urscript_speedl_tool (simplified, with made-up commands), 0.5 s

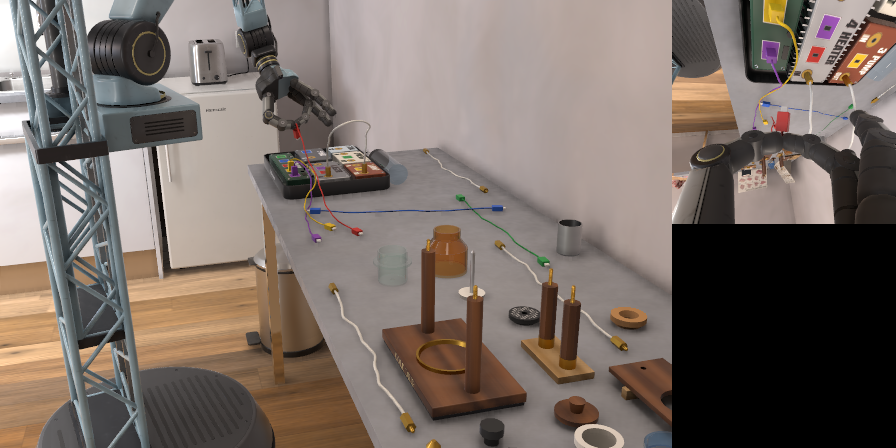R -119 408 1941, 39 77 -51, 90 -20 39, 0, tips 0 -12 159, 30 95 176, 0 6 161, -30 95 176. Base. Camera 599, -1 33 94, 100 3 0

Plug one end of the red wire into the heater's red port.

speedl(in_tool([0.109, 0.098, 0.106, 0.00, -0.15, -0.07]), a=5)
rq_move(255)
set_thumb([0.000, 0.000, 0.000])
set_index([0.000, 0.000, 0.000])
set_middle([0.000, 0.000, 0.000])
set_ring([0.000, 0.000, 0.000])
set_base([0.000, 0.000, 0.000])
